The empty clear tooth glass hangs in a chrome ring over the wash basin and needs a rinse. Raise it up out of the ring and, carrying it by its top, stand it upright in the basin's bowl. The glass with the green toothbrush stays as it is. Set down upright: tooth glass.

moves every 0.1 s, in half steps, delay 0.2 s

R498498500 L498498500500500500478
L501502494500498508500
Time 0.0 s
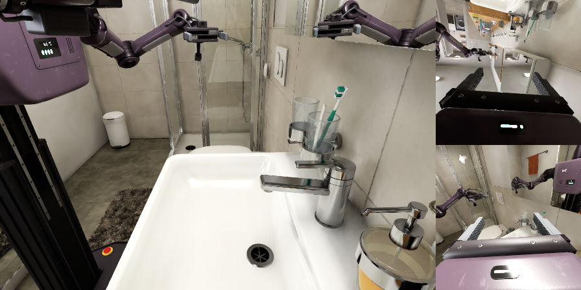C527 R487492328553507585584506447110e387530279 L498507458526507404596503526110e405523520

L507506484498494523500
L517510470498486541500
L526514458495480558500
R496500499 L531518451493476569500
L533520451492472573500
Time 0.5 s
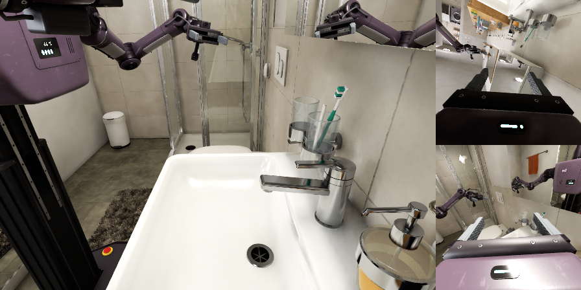C527 R487492328553507585584506447110e387530279 L502509454531512406591526533088e407525519

L533520451490468571500
L533522451487464570500
L533522451485462570500e544520475
L534520453483460569500
L534520453480458565500
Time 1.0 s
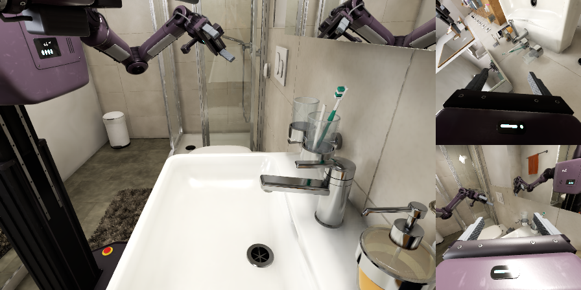C527 R487492328553507585584506447110e387530279 L512516438544530416535581547088e418530513

L534522453480456563500
L534522453477454561500
L534522455477452560500
L534524457477450558500
L534524457474448554500
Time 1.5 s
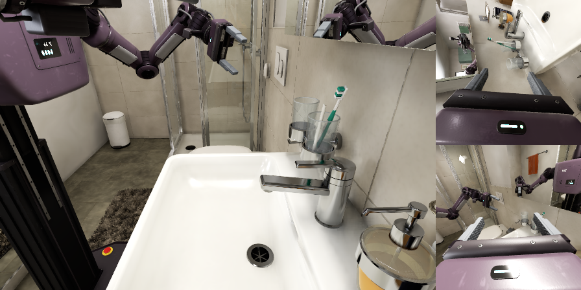C527 R487492328553507585584506447110e387530279 L522522426554543428471590533088e429533507

L534524457473444550500
L537524458471442549500e552494453
L537524460470442547500e550490452
L537526462470440545500
L537526462469438541500
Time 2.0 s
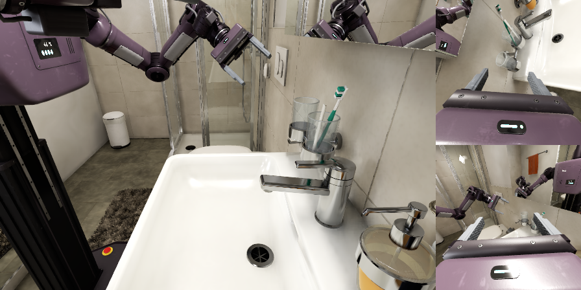C527 R487492328553507585584506447110e387530279 L532529414562556445426566484088e444534494

L538526464468438537500
L539528468468436533500
L539530470467434531500
L536528477468438525500e512514426
L531526484473446520500e505514440
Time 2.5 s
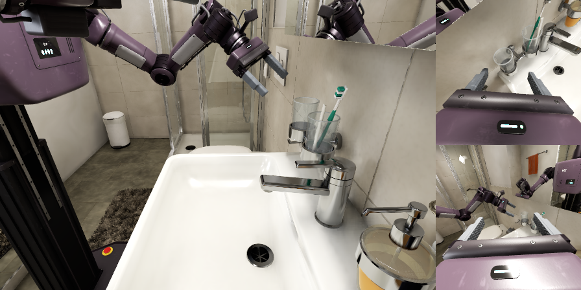C527 R487492328553507585584506447110e387530279 L543537403566566465436525427088e454534476

L523522491480460514500
L518514497485472509500
L508508500491484504500
L501500504496494501500
L499498504
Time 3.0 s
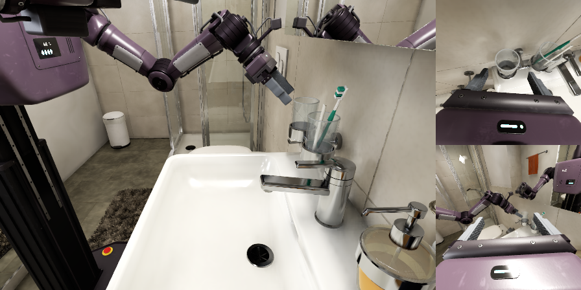C527 R487492328553507585584506447110e387530279 L551543399567571478468501405088e456536462

hold
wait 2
L496498503
L494496503
hold
hold
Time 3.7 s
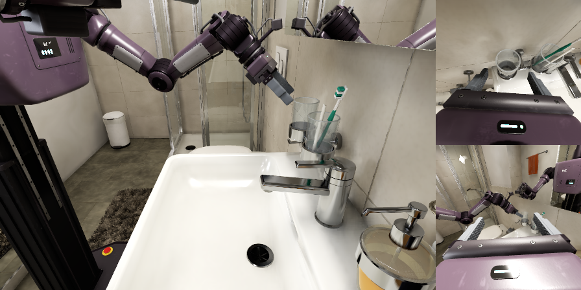C527 R487492328553507585584506447110e387530279 L551543399567571478469500405088e456536462

L498500502
L510508498
L524518495500500500494
L535526491
L541532490
L538532488
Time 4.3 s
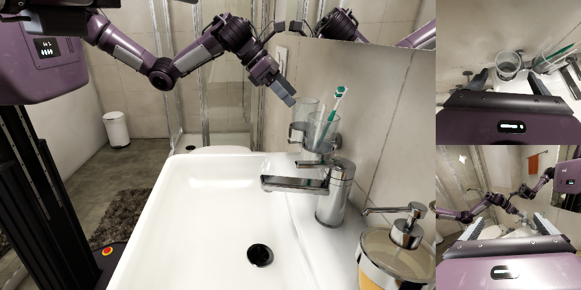C527 R486492328553507585584506447110e387530279 L554545398567571478469500405088e457535462

L535528489
L525518493500500498494
L516510497
L506506501
hold
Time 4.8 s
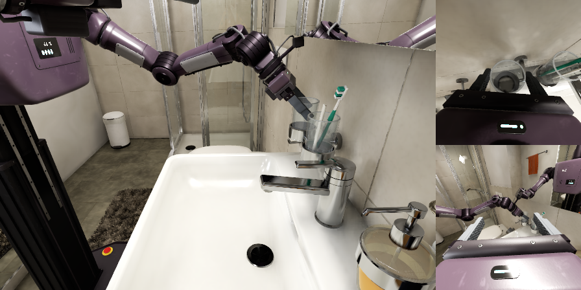C527 R487492328553507585584506447110e387530279 L564553395567571479469500405076e461530461

hold
L498498502500500500494
hold
L496498501500500500494
hold
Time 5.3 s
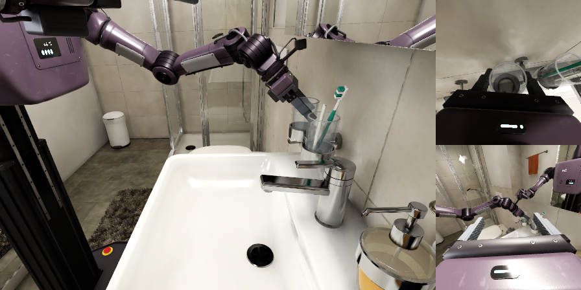C527 R487492328553507585584506447110e387530279 L565554395567571479470500405070e461530461

L496498503500500500494
hold
L498498502
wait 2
L498486502
L496474503
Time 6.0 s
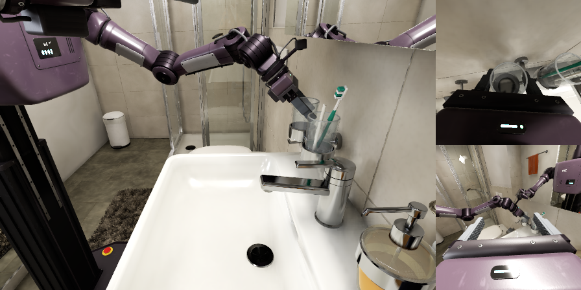C527 R487492328553507585584506447110e387530279 L565554395567571479470500405063e461530461

L496462501
L496456501
L498460500
L498472502
L496484503
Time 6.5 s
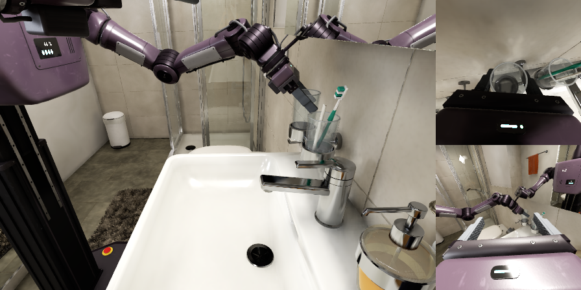C527 R487492328553507585584506447110e387530279 L565548395567571479469500405063e462528459

hold
hold
hold
L480494502
L457490500
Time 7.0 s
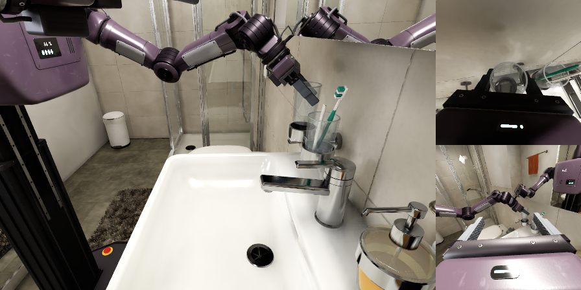C527 R487492328553507585584506447110e387530279 L565544395567571479470500405063e463527458

L431488493500504500500e480530504
L413490484500508500500e475536497
L405498472500510502500e469542486
L403506462500512502500
L407518453500514502500
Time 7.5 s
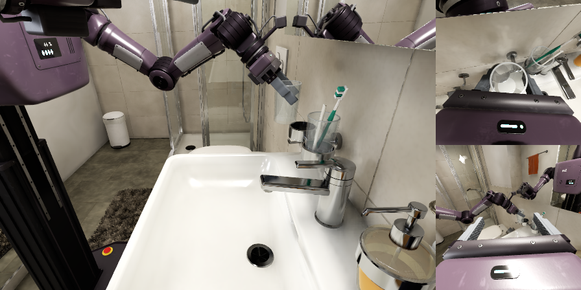C527 R486492328553507585584506447110e387530279 L547542391566571476465500406063e456537458

L415530449500514500500
L423544448498514500500
L431554448498514500500
L439566451500514500500
L450576455500514500500
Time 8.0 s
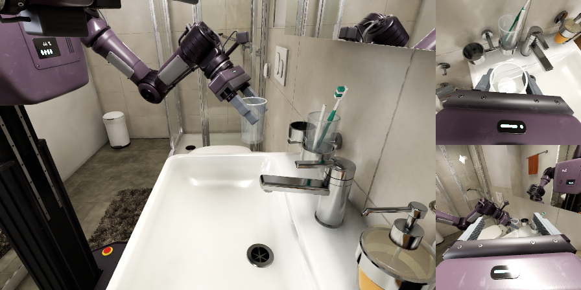C527 R487492328553507585584506447110e387530279 L527550378563571468454500411063e448545456

L460586461500514500500
L470590469500514500500
L477592478498514500500
L484592483498514498500e504492522
L490588490e504494511
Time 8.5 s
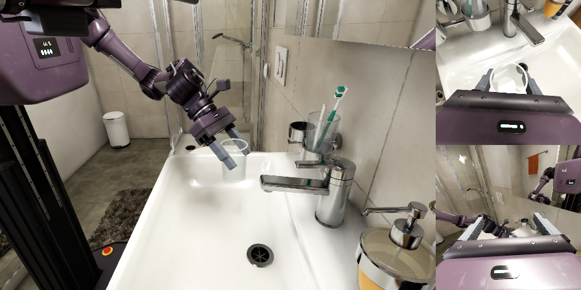C527 R487492328553507585584506447110e387530279 L515573367558571461443500417063e446545467

L495578497500504500500
L496564499500502500500
L496550501
L496536503
L498524502
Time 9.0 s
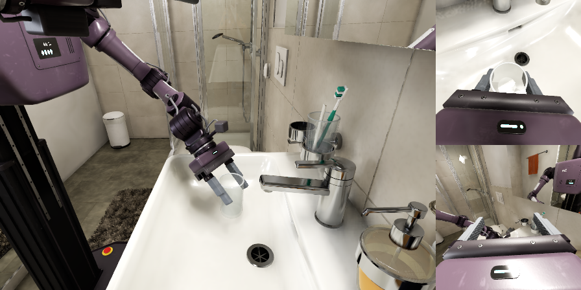C527 R487492328553507585584506447110e387530279 L514595364556571457439500421063e446545470

L498510502
hold
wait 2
L498500502
L498504502
L498506500
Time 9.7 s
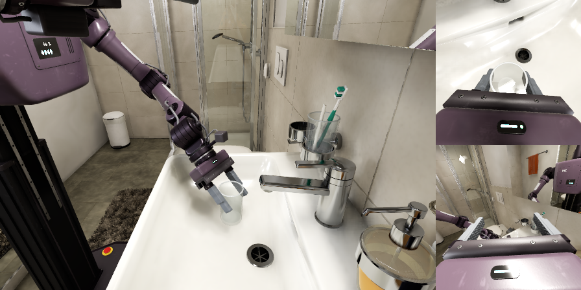C527 R487492328553507585584506447110e387530279 L513600364556571457439500421063e445546469

L498506500
L498506502
L498498502
hold
hold
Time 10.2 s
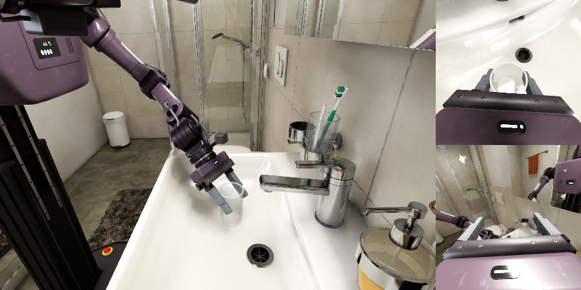C527 R486492328553507585584506447110e387530279 L514601364556570457439500421063e445546469

hold
hold
hold
L498498502500500500518
hold
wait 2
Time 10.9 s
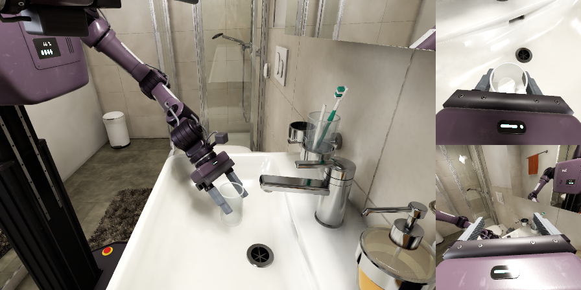C527 R487492328553507585584506447110e387530279 L514601364556571457439500421063e445546469

L498498502500500500529
L493488505
L486470511
L477444519500500502500
L470422522503500504500
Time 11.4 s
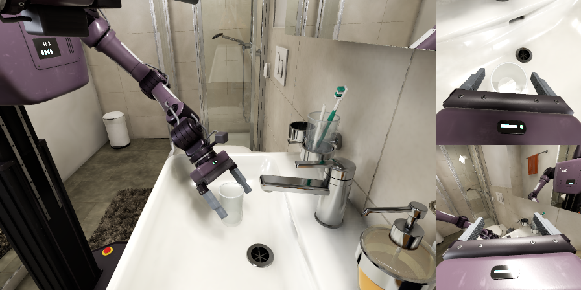C527 R487492328553507585584506447110e387530279 L513599365556571457439500421110e445546471

L468408523505500505500
L469402520505500507500e491512483
L475406517506500509500e492518461
L482418514505500507500
L488436513503500506500
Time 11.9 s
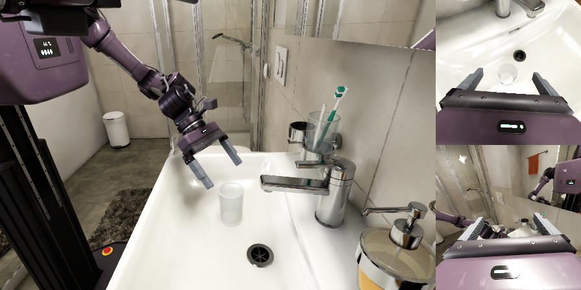C527 R486492328553507585584506447110e387530279 L506579370553574459439500421110e442547473

L492456510503500504500
L493476505
L496490503
hold
hold
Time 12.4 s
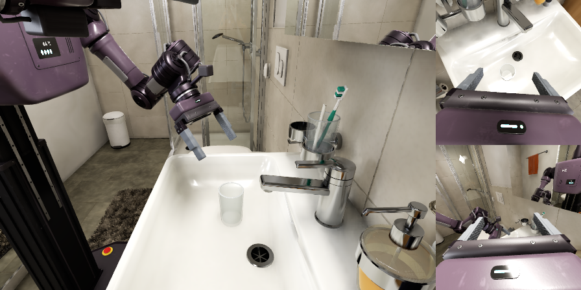C527 R487492328553507585584506447110e387530279 L503564372550577461439500421110e440551459

hold
hold
hold
hold
hold
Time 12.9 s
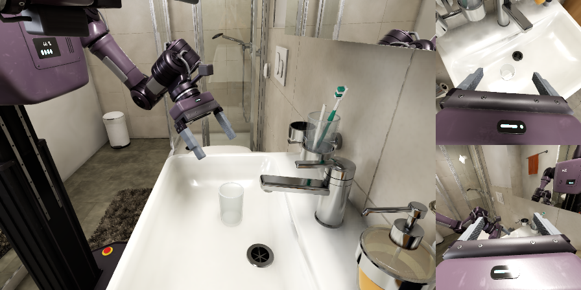C527 R487492328553507585584506447110e387530279 L503564373550577461439500421110e440551459

hold
hold
hold
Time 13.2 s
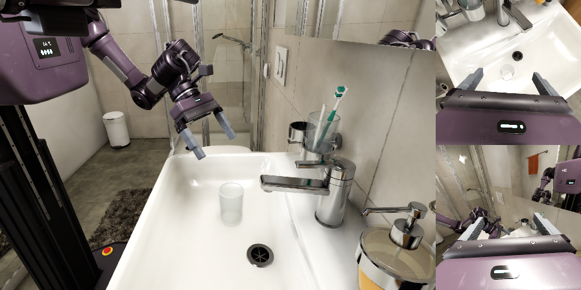C527 R487492328553507585584506447110e387530279 L503564372550577461439500421110e440551459

hold
hold
hold
hold
hold
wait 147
done
